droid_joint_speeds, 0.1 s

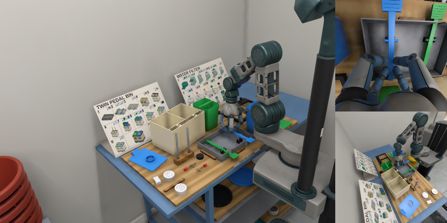R joints 0 11 -1 142 -8 44 -52, 449 -7 71, -6 12 -99, 69 72 4, 18, tips 0 -19 156, 18 0 156, 0 18 157, -20 0 157. Torso joints 575. Base. Camera -431 1003 926, 72 -50 -48, -61 -79 -10

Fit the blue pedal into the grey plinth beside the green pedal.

[-0.02, -0.01, 0.01, 0.06, 0.04, -0.11, -0.01, 0.98, 0.000, 0.000, 0.000, 0.000, 0.000, 0.000, 0.000, 0.000, 0.000, 0.000, 0.000, 0.000, 0.000, 0.000, 0.000, 0.00]
